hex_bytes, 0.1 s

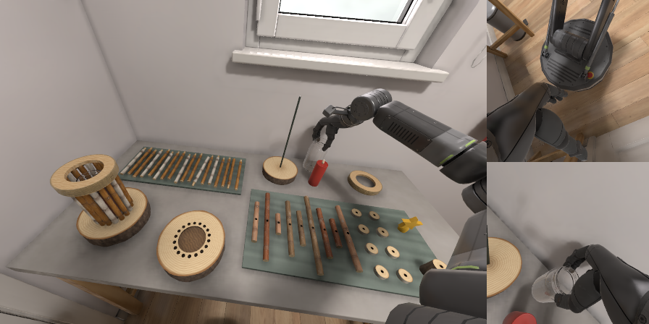R 324 356 553, 0 100 0, -15 0 99, 48, tips 16 14 124, 24 76 125, 7 77 125, -10 41 57, -21 41 52. L -299 630 -65, -48 88 -4, -88 -48 2, 96, tips 15 12 123, 21 -106 124, 4 -106 125, -13 -107 122, -28 -104 102. Base. Head -24 32. Camera 1270, 4 65 76, 100 -7 0

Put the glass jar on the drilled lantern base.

7FF8027E8800800800A93800800800800800800800800800800800800800800800800800800800800800000800800800800800800800800800800800800800800800800800800800800
